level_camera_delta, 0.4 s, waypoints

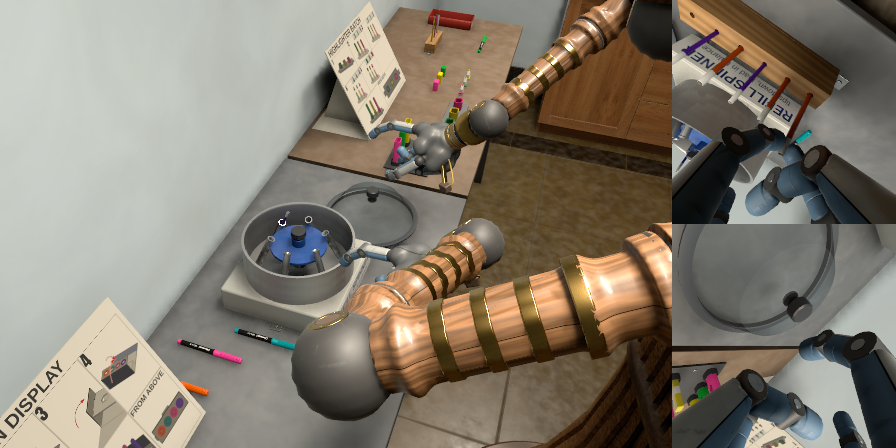R 170 875 1247, -60 70 37, -60 -71 37, 47, tips 0 31 133, 34 0 179, 0 97 179, -34 0 179. L 103 878 807, -47 82 33, 67 58 -47, 47, tips 0 -30 133, 12 0 179, 0 -97 179, -11 0 179. Base. Camera 1829, 1 65 76, 100 -2 0

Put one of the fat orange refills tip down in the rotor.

R500500500500500500501t500500500i500500500m500500500r500500500 L496418505499500508499t500499500i494500497m500500500r506500497 B500500500
